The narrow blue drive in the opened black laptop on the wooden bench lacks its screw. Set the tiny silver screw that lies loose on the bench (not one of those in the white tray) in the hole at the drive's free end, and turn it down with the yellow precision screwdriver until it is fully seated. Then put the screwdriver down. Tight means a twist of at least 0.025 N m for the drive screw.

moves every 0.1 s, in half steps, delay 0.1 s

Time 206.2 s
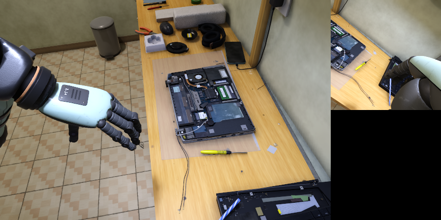C547 R466586319500600500599500513096t515488623i526605624m505606625r484606622l460602603e391596331

hold
Rm500498500
Rm500481499r501490501l500498501
Rm500456485r504458494l505476507
Rm500445462r505437467l511447495
Ri500499500m500459456r503449447l512440467
Rm500482469r501478457l507462454
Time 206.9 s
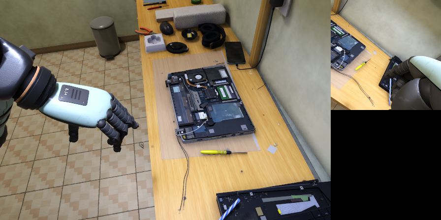C547 R466586319500600500599500513073t515488623i526605625m505548591r489543591l471548598e391596331

Rr500496479l502490466
Ri500501500m500499494r500499493l499501485
Rm500500495r500500495l500501494
Rl500500496 B500504500
B500513500
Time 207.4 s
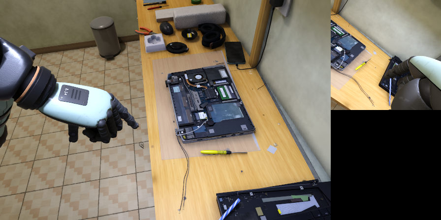C547 R466586319500600500599500513072t515488623i526605624m505544574r489540567l473538561e391596331

B500525500
B500537500
B500547500
B500555500
B500560500
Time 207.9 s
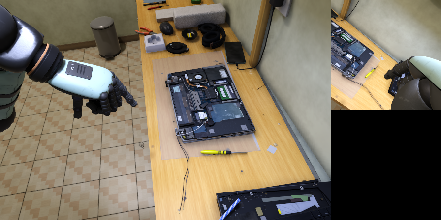C547 R463586341500600500599500513072t515488623i526605625m505544574r489540566l473538560e388596352

B499562499
B499561499
B500558500
B500552500
B500543500
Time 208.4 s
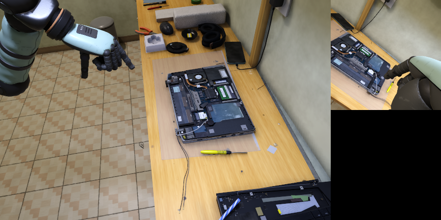C547 R459586373500600500599500513072t515488623i526605625m505544574r489540566l473538560e384596385

B500533500
B500522500
B500510500
hold
hold
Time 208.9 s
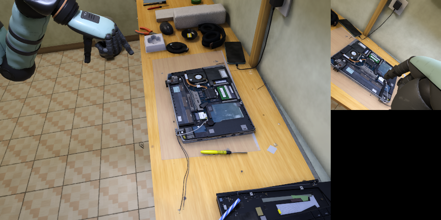C547 R458586384500600500599500513072t515488623i526605625m505544574r489540566l473538560e383596395

hold
hold
hold
R500502500
R500510500e500510500
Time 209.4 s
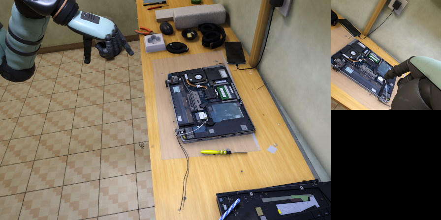C547 R458586383500600500599500513072t515488623i526605625m505544574r489540566l473538560e383596395

R500520500e500522500
R500532500e502534500
R500542500e498540500
R500552500e492544503
R500550500e493542503
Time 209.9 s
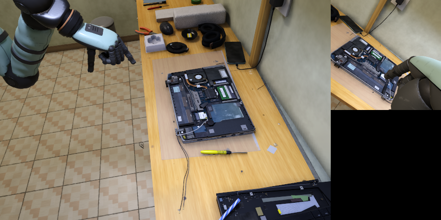C547 R458596383500600500599500513072t515488623i526605625m505544574r489540566l473538560e382605395

R500542500e498542500
R500538500e502540500
R500540500e500540500
R500540500e500540500
R500538500e502540500
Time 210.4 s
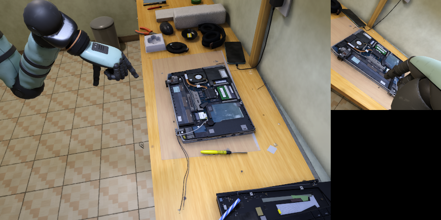C547 R458608383500600500599500513072t515488623i526605625m505544574r489540566l473538560e381617395

R500538500e502540500
R500538500e502540500
R500542500e500540500
R500542500e500540500
R500540500e500540500
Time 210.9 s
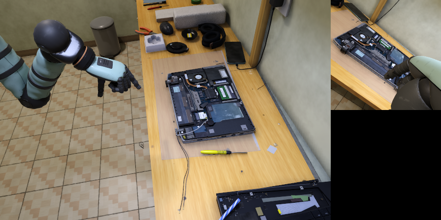C547 R458619383500600500599500513072t515488623i526605625m505544574r489540566l473538560e381628395

R500538500e502540500
R500538500e502540498
R500532500e506540499
R500522500e510532497
hold
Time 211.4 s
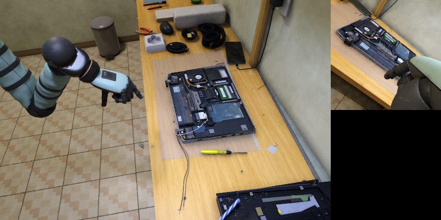C547 R458628383500600500599500513072t515488623i526605625m505544574r489540566l473538560e383638395

R500502500
R500502500
hold
hold
hold
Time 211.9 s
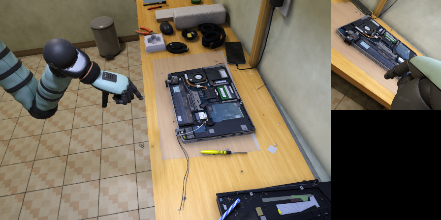C547 R458629383500600500599500513072t515488623i526605625m505544574r489540566l473538560e383639395

R504500501
R512502498502504498500
R527502496506510499500
R541502496510514497500
R557502494515518496500
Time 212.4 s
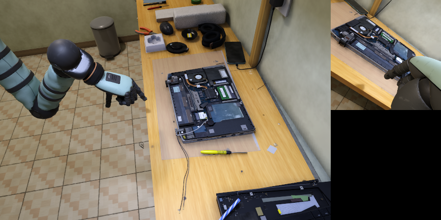C547 R463629383501600504600498506072t515488623i526605625m505544574r489540566l473538560e386638395

R568504492519524497500
R576502489519530497500
R583504486521534497500
R589506483523538495500
R592504479523540495500
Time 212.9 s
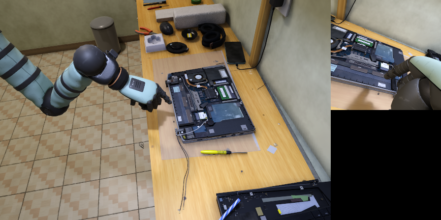C547 R485630380508597523597497477072t515488623i526605625m505544574r489540566l473538560e399633393

R591506475521544497500
R587506472520546499500
R581508471520546499500
R573508472516546500500e552466504
R563508473514546500500e542470504
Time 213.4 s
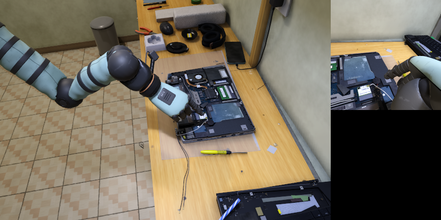C547 R509631373521591535579505439072t515488623i526605625m505544574r489540566l473538560e415623393

R551510471512544502500e542468504
R544506474510538501500e540466506
R533504479506534501500
R523506481504530503500
R516504486504524503500
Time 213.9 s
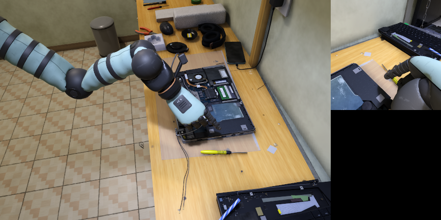C547 R520633367532588534553513416072t515488623i526605625m505544574r489540566l473538560e425615395

R512502490502516500500
R505502493500510500500
hold
R502498500500500500500
hold
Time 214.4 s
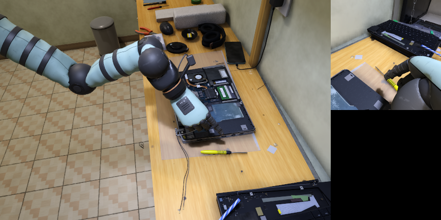C547 R522633365535588532545514412072t515488623i526605625m505544574r489540566l473538560e427613395

hold
R507504491502512500500t500501500i500499500
R512508484502524502500t500504501i500496501
R515510480502528502500t500507501i499493501
R513510480502528500500t500509501i499491501
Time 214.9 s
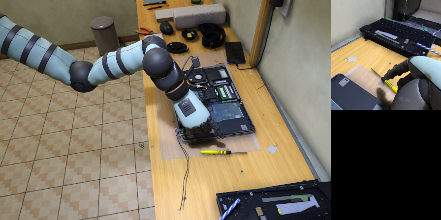C547 R524635362538588528532516407065t515492624i525601625m505544574r489540566l473538560e430609396

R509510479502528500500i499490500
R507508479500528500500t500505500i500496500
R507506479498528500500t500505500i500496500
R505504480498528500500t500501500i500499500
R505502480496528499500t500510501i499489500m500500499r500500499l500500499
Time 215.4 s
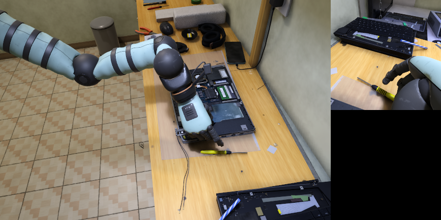C547 R526637356545588517506516401051t515501624i525591626m505544574r489540566l473538560e435604397

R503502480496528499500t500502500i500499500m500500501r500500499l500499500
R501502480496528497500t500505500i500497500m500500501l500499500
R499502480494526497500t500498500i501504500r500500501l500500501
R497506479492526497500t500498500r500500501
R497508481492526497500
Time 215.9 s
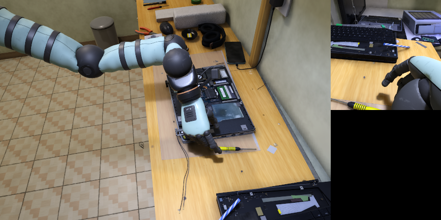C547 R527637349549587501481511403047t515504625i524589626m505544575r489540566l473537560e439598398

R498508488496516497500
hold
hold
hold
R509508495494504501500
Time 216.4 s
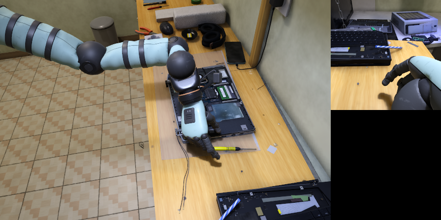C547 R526638348550586496474510404048t515503625i524589626m505544575r489540566l473537560e440596398

R518516488488506500500
R522518485486508500500
R518520484486508500500
R511524492
R504528499
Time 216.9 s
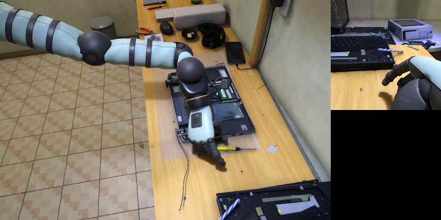C547 R531644344549586484468500405048t515503625i524589626m505544575r489540566l473537560e444588399

R500526500498500500500
R500520500
R500516502
R500510500
R498510500
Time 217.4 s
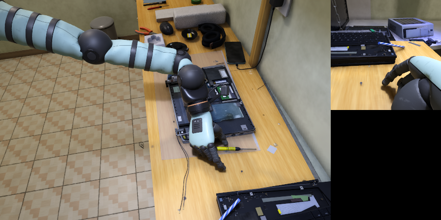C547 R531648344550585483468500405049t516503625i524589626m505544575r489540566l473537560e445588399

hold
Rt498501500
Rt497501500
R496506499t496502500
R496502497
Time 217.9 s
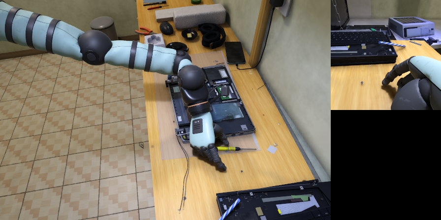C547 R532648344550585484469500405049t517502625i524589626m505544575r489540566l473537560e444588399

R495498495t496502499
R495498489t496502499
R496500483
R497500481
R497500481
